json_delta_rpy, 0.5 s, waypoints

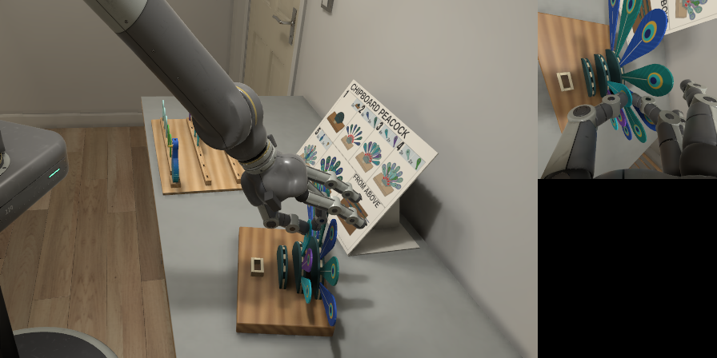R 650 126 181, 51 31 -81, 83 9 55, 0, tips 0 -11 175, 30 95 176, 0 12 179, -30 95 176. Base. Camera 672 -567 694, -12 84 -53, 97 21 11

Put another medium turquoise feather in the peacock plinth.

{"arm": {"position": {"x": -2.0, "y": -1.7, "z": 10.5}, "rotation": {"roll": 0.1, "pitch": -0.1, "yaw": 0.0}, "grip": 0.09, "thumb": {"thumb_x": 0.0, "thumb_y": -8.3, "thumb_z": 1.0}, "index": {"index_x": 0.0, "index_y": 15.0, "index_z": -7.7}, "middle": {"middle_x": 0.0, "middle_y": 5.1, "middle_z": -0.6}, "ring": {"ring_x": 0.0, "ring_y": 14.5, "ring_z": -7.5}}}
